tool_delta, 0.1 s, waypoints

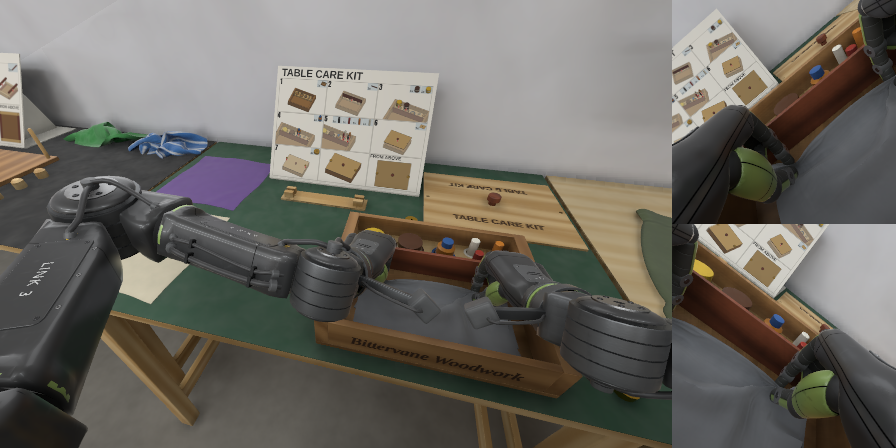R 235 387 300, -3 94 34, 11 -34 93, 0, tips 15 41 125, 17 55 125, 7 45 63, -10 43 56, -22 42 51. L 79 388 337, 19 94 28, -39 33 -86, 0, tips 15 -38 123, 17 -52 125, 6 -45 63, -10 -42 56, -22 -42 51. Base. Camera 417, 0 63 78, 100 0 0

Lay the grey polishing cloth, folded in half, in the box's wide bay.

R500500500501500500507t500489500i499508501m499499510r500498509l501497508 L500499502499500500507t500508501i498490501m500500507r500502506l501502505 B500500500
